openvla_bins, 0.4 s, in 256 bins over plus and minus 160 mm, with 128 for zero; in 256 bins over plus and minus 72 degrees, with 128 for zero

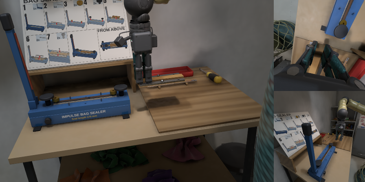R 20 -51 841, 7 91 41, -17 -39 90, 24. Base. Camera 435, -7 -92 -40

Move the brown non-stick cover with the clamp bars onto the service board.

194 152 135 128 128 128 1 128 128 128
